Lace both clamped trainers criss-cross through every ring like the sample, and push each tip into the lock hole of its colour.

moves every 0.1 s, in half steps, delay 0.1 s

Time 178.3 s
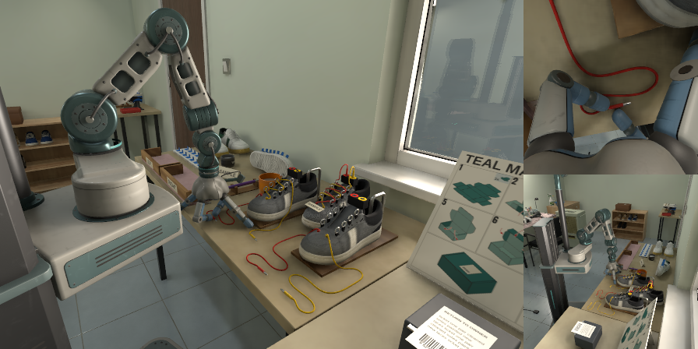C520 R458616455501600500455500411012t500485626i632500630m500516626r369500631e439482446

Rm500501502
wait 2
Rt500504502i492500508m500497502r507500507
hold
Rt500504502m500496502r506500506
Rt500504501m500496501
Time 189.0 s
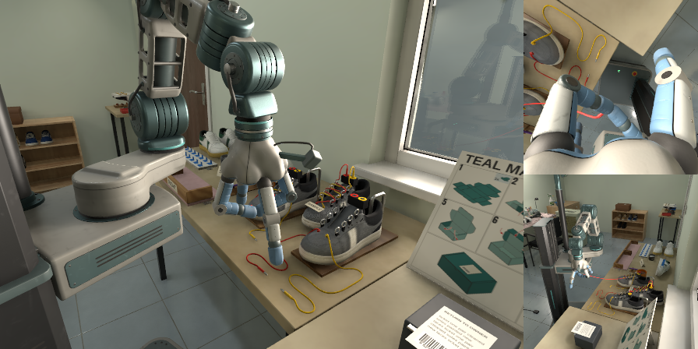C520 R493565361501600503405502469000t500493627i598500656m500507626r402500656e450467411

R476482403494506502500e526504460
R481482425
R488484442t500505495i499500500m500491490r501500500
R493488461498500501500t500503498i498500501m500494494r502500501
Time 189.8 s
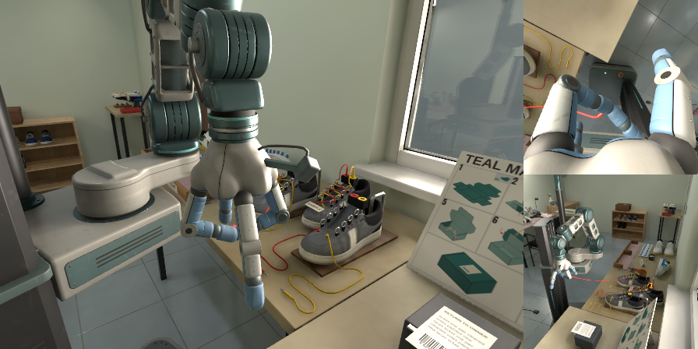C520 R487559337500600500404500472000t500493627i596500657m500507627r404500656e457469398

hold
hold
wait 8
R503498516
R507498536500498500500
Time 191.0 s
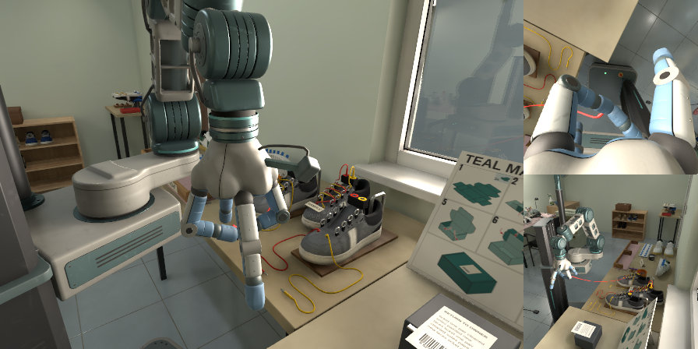C520 R487559337500600500404500473000t500493627i598500656m500507627r403500656e457469398

R514496567500490500500
R520496593500478500500
R527502613500452500500
R528508623500426500500
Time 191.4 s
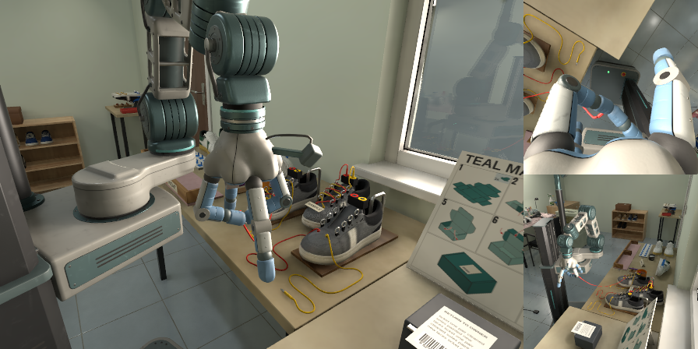C520 R490559350500600500406500465000t500493627i598500656m500507627r403500656e454466407

R530512626500406500500t500502498i501500499m500495494
R530514629502396499500t500503498m500493493
R530514629503394500500t500504497i500500499m500492492
R529514627501394502500t500505496i499500500m500491490
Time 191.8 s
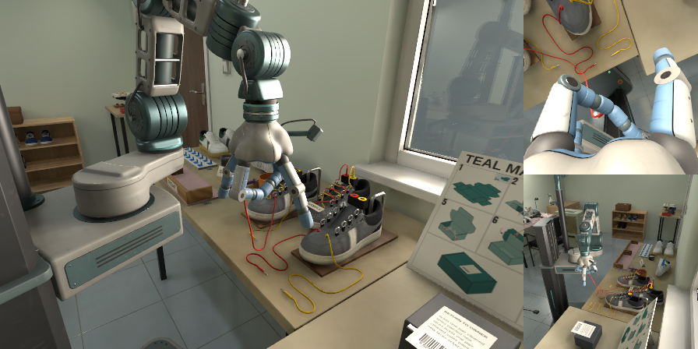C520 R496561377500600499447500415000t500493627i598500656m500507627r403500656e446465419

R529514627500394500500t500505495m500490489
R528514630502394499500t500506495m500489488
R530514629502394499500
R531514628500394500500
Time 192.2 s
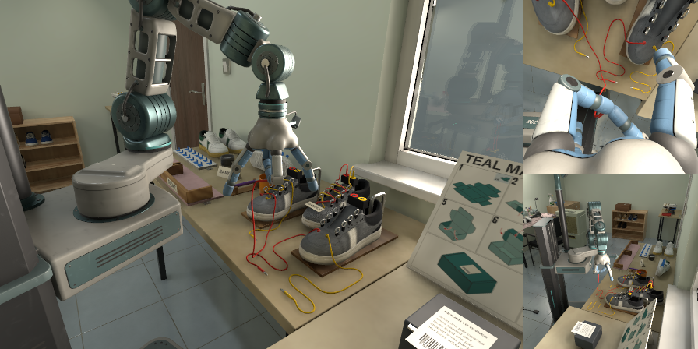C520 R502564402500600499514499401000t500493627i597500656m500507627r403500656e442465426

R530516629501396502500
R528514630503396500500e518520534
R529514627502394499500e521522537
R529514627502394499500e528524542
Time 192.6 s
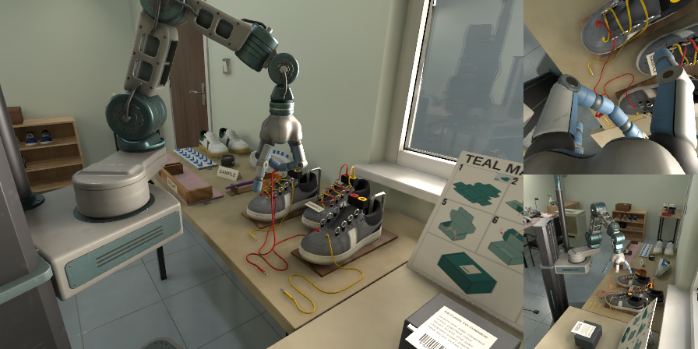C520 R509567433499600500586500448000t500493627i597500656m500507627r403500656e446468433

R532516625502398499500
R531518621500404500500
R529522603502426499500
R530528585502450499500
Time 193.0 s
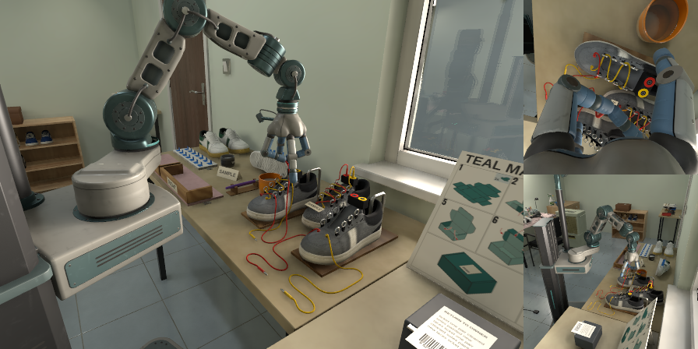C520 R515571460500600499598501522000t500493627i597500656m500507627r403500656e453473443

R526530559502476499500
R521532540
R514530522t500505496m500490489
R508524509t500504496m500491490r501500500
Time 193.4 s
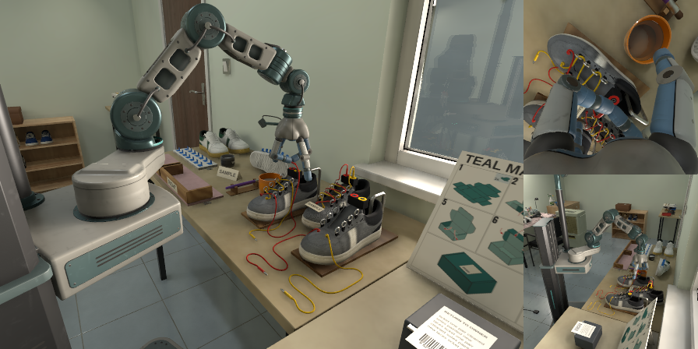C520 R520576474500600499590501544000t500493627i597500656m500507627r403500656e461479450

R504516502t500502499i498500501m500495494
R500510500i499500501
hold
hold
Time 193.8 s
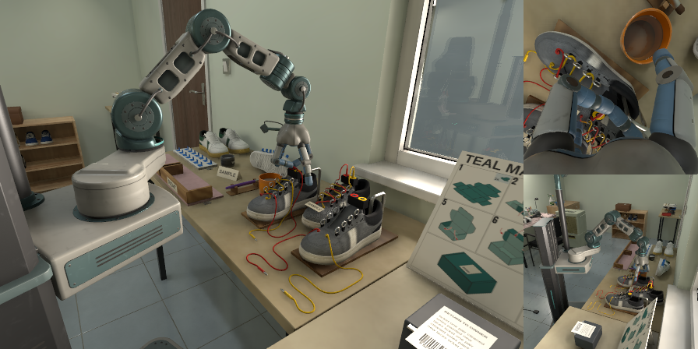C520 R522581476500600500590500543000t500493627i597500656m500507627r404500656e463481451

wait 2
Rt500501499m500496495r499500500
Rt500501500m500499499r499500500
Rt500499500m500501500r501500500
Rt500497500m500503500r501500500
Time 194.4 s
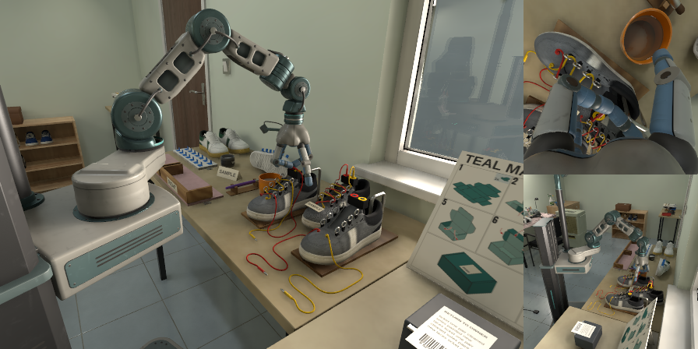C520 R521581476500600500590500543000t500493627i597500656m500507627r403500656e463481451

Rt500494500m500505500
Rt500492500i513500493m500508500r487500493
Ri517500490r482500490
Ri517500490
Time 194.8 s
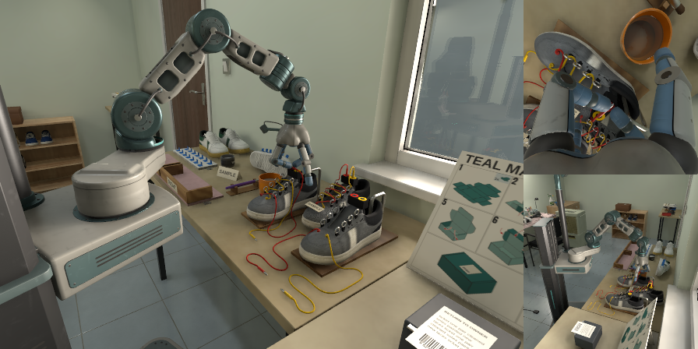C520 R521581476500600500590500543008t500486627i602500654m500513627r398500653e463481451

R502500499i514500490r486500491
R507500489i512500491r489500491
R510500478r490500492
R514502473i505500495
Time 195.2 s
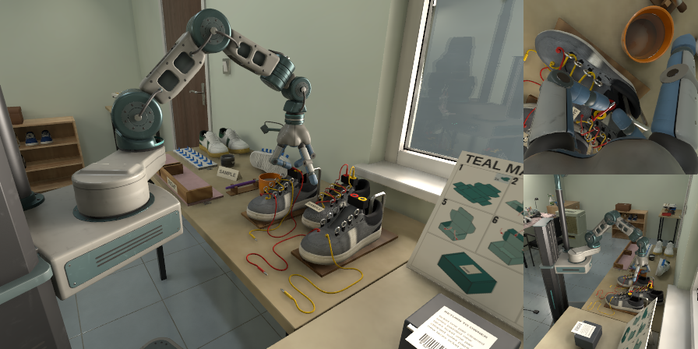C520 R522581474500600500590500543013t500484627i620500642m500516627r381500642e463481451

R512502474i503500497
R508502485
R503500495r499500499
hold
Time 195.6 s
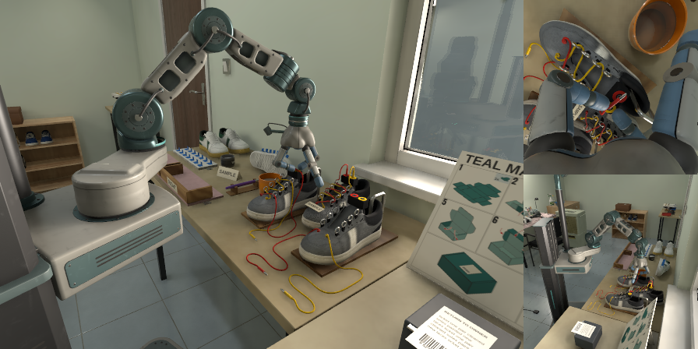C520 R524582470500600500590500543013t500484627i624500639m500516627r377500639e465481449

Rt500500501
hold
hold
hold
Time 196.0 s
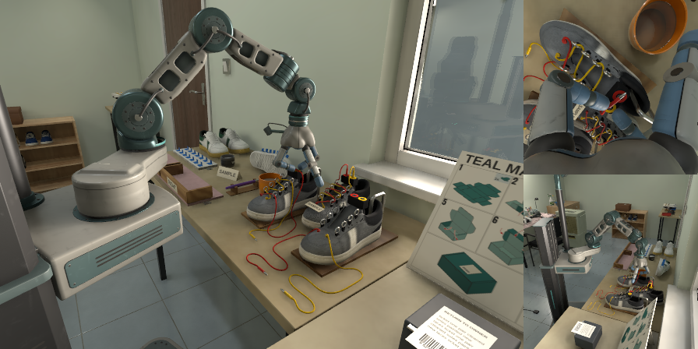C520 R524581470500600500590500543013t500484627i624500638m500516627r376500638e465481449

hold
hold
R496500501
R493500501
hold
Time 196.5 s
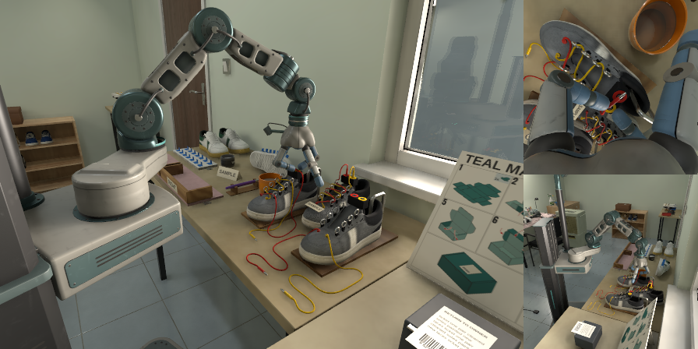C520 R524581470500600500590500543013t500484627i624500638m500516627r376500638e465481449

hold
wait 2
Rt500505500m500495501
hold
Rt500505499
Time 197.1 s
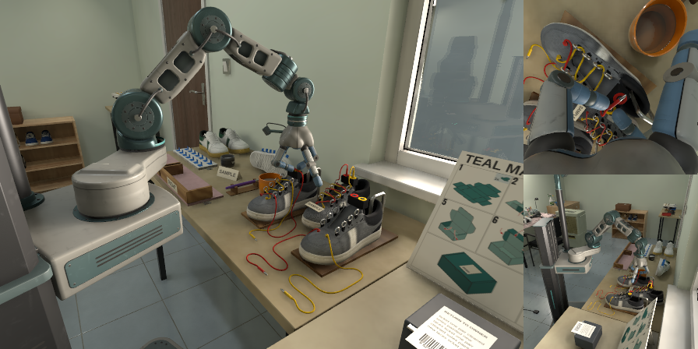C520 R523581470500600500590500543011t500485628i624500638m500515627r376500638e464481449

Rt500500499m500495500
Rm500495500
Rm500495500
Rt500504497i499500501m500498497r501500501
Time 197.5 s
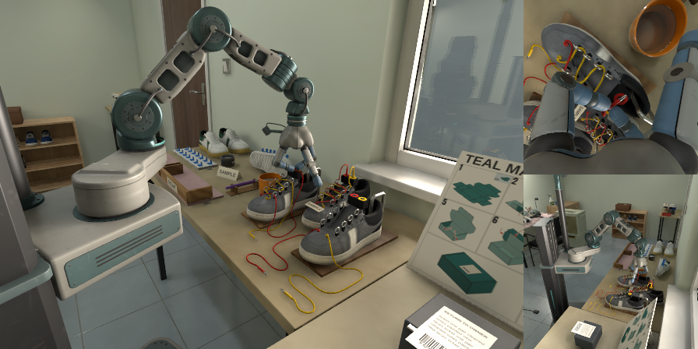C520 R523581470500600500590500543003t500486628i624500638m500509628r376500638e464480449

Rt500506495i496500503m500497494r504500504
Rt500508494i493500506m500495493r507500506
R503494500i493500506r507500506
R502488499502500499500t500507495i493500505r507500506
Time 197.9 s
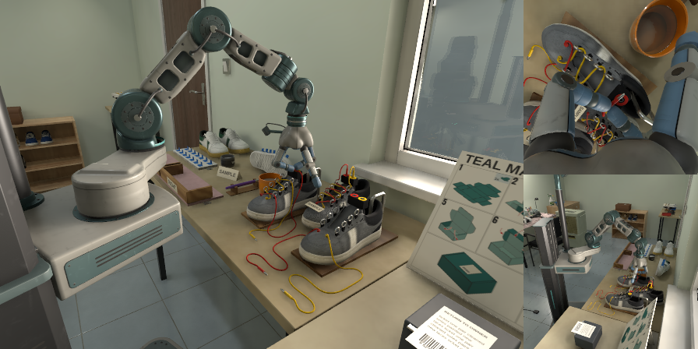C520 R523582470500600500590500543000t500488627i620500641m500506624r379500641e464481449

R488488489505500491500i493500505m500495496r507500505
R465498474508502478500t500504497i493500505m500495496r507500505
R443512457513504466500t500502499i493500505m500498499r506500504
R431528446516506457500i493500505r507500504e392466458
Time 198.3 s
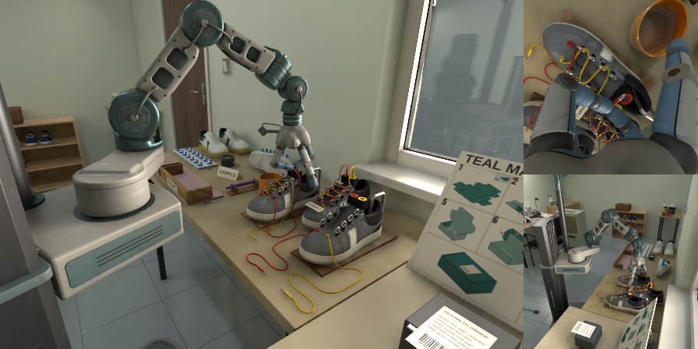C520 R520580467508600503590491543000t500490626i612500648m500507625r388500648e457477446

R436534449516508460500t500502499i494500504m500499499
R452534462513508468500i499500501r503500501
R482536484507508481500i502500498m500497498r501500501
R500534500505508493500i503500498r502500501
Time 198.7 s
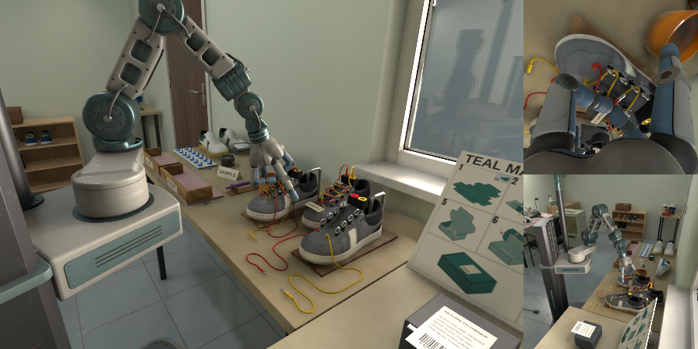C520 R508587458535593513586462535000t500491627i605500652m500507626r395500652e440472438

R505524506m500497498r505500503
R505514506501504502500i496500502r504500502
Ri496500502r504500502
Ri496500502r504500502
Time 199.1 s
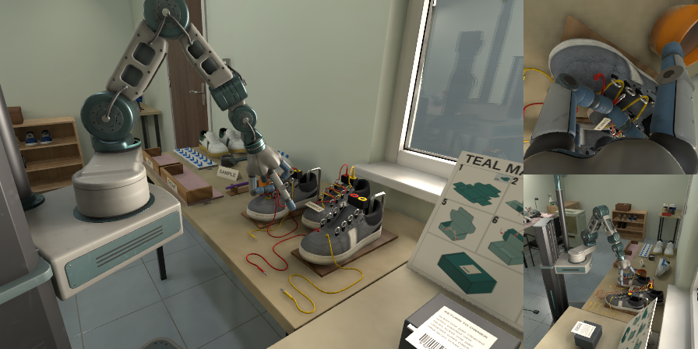C520 R509592458539591514586459531000t500491627i608500651m500507626r398500654e443474439

Ri495500502
hold
Ri495500502r502500501
hold
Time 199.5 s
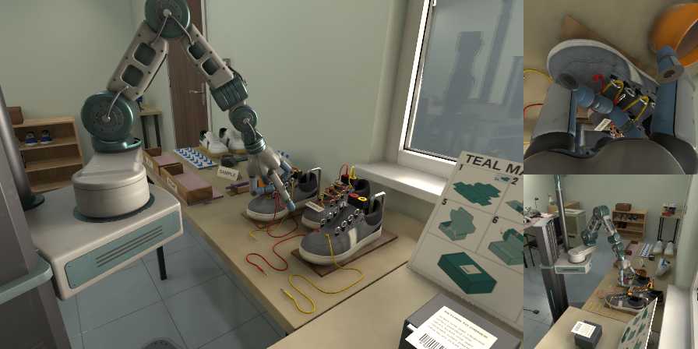C520 R509592458538591514586459530000t500491627i600500654m500507627r402500656e443474439

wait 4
R500500506497496500500
R500500513496490498500
R499498517495486497500
R500498518493482495500
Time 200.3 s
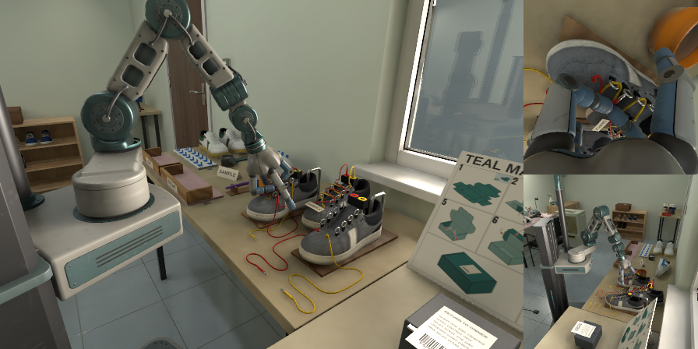C520 R509592460538591514585459534000t500491627i598500655m500507627r402500656e443474440

R498498520493480495500
R495500519493480495500t500502498i499500501m500497497
R494500515496482495500
R495502512497486497500
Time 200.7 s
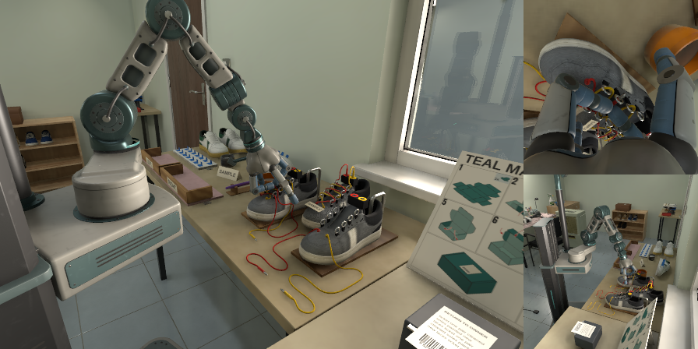C520 R508592464540591515578459548000t500491627i598500655m500507627r402500656e442474442

R498502507499492498500
R500500503
Rt500503498m500496497
Rm500495496
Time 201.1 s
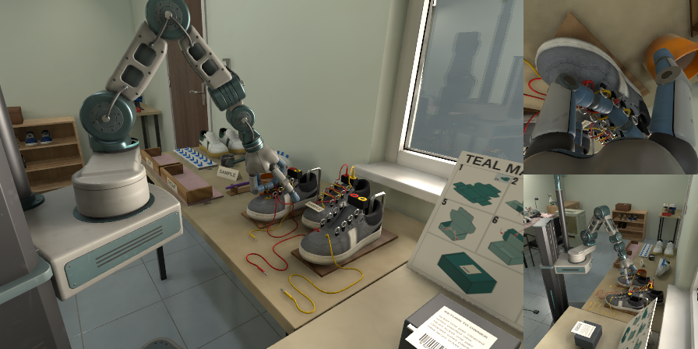C520 R508592465540590516574458553000t500491627i598500656m500507626r402500656e442474442

Rm500496497
Rt500501499m500499499
Rt500499500m500501500
Rt500496500m500504500
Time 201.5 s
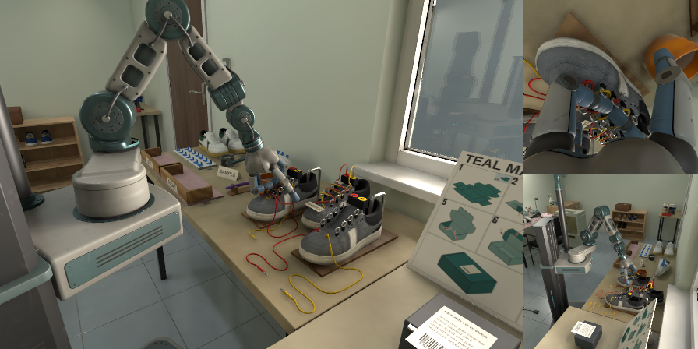C520 R508592465540590516574458553000t500491627i598500656m500507627r402500656e442474442

Rt500494500m500506500
Rt500494500i513500493m500510501r487500493
Ri515500491m500510502r482500489
Ri518500488m500509503r481500488
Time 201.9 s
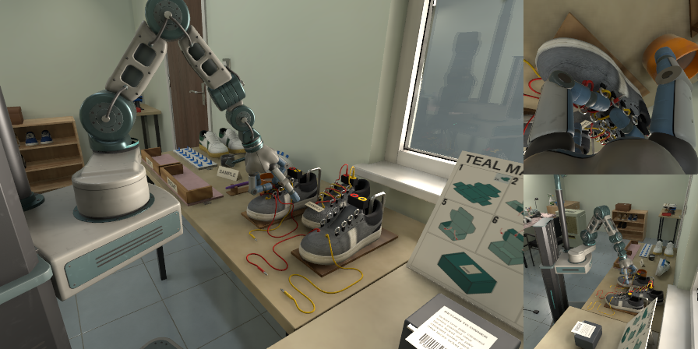C520 R508592465540590516574458553009t500484627i603500653m500513625r397500653e442474442

R500498503i514500490m500507503r485500489
R498492501i512500491r490500492
R494484500t500501499m500500501
R489478499t500503498i499500501m500494497r499500499
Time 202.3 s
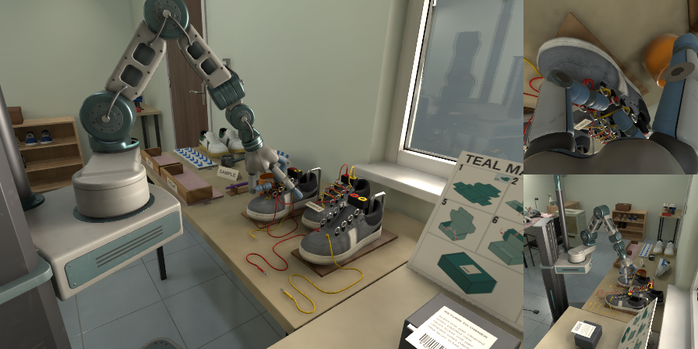C520 R507591465540590516573458553016t500483627i621500641m500519627r379500641e441474442

R486478499501500502500t500505496i494500505m500490493r505500504
R485490510505498506500r507500506
R485502520511498509500t500498502i504500496m500502503r497500497
R494514521509500508500t500496504r494500495
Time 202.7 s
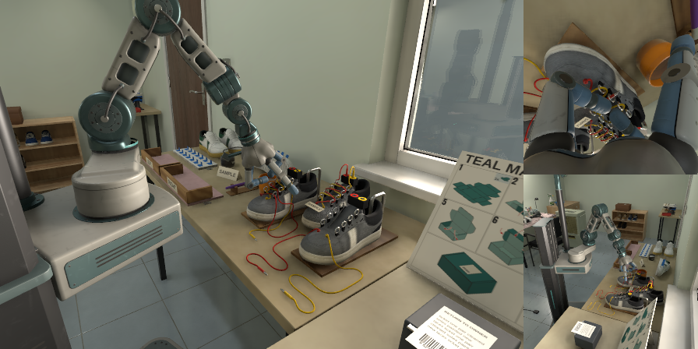C520 R504588466537591519574458553003t500488623i617500644m500510621r383500644e437472440

R500522516507500505500
R505524512
R508522506
R507516505
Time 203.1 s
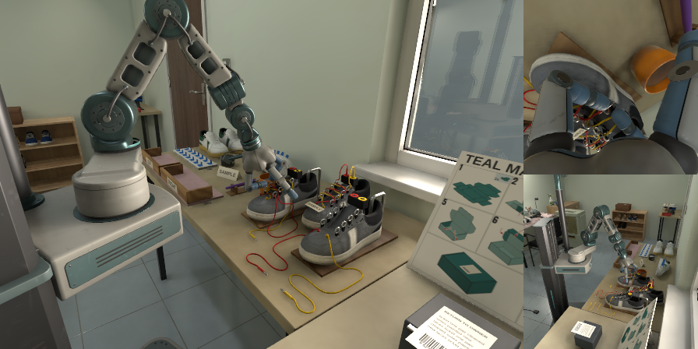C520 R504592470535591523575459551012t500484627i623500638m500515627r376500638e442474441

R504512502
hold
hold
R500500500
hold
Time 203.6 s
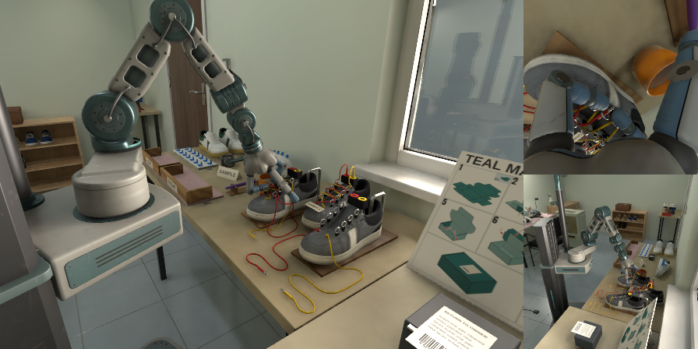C520 R505594470535591523575458551013t500484627i624500638m500516627r376500638e444475442

hold
Rt500505500m500495500
hold
Rt500505500
Rt500505500m500495500
Rt500505500m500495500
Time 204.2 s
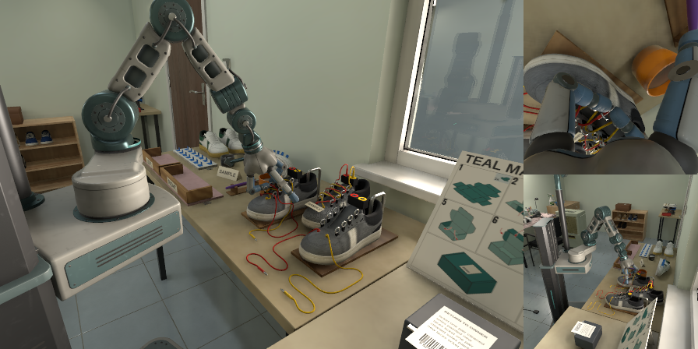C520 R505594470535591523575458551003t500489627i624500638m500511627r376500638e444475442

Rt500500499m500499500
Rt500504496i498500502m500494495r502500502
Rt500507493i496500504m500489490r505500504
Rt500509492i493500506m500487487r507500506
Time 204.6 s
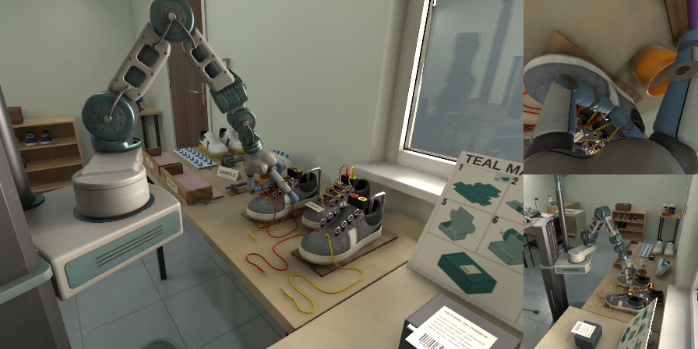C520 R505594470535591523575458551000t500491627i623500639m500509627r377500639e444475442

Rt500508493i493500505m500488488r507500506
R500500503t500506495i493500505m500491491r507500505
R496500508t500505497i493500505m500493494r507500505
R490498516t500503498i494500504m500495496r506500504
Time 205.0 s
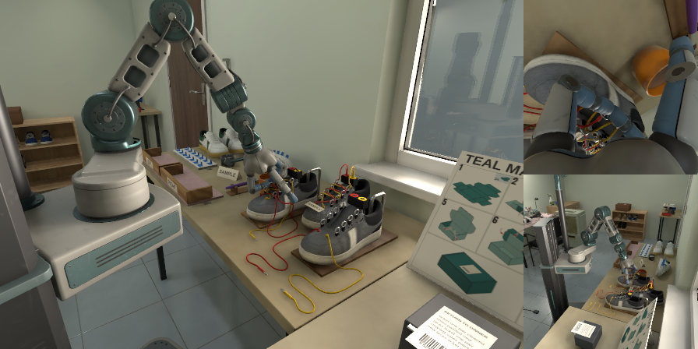C520 R505594471535591523575458551000t500493626i615500645m500507626r385500646e444475442

R484496524t500502499i495500504m500497498r506500504
R481484527t500501499i498500501m500498498r502500501
R484466524i502500499r498500499
R480450520497500503500i504500498r496500497
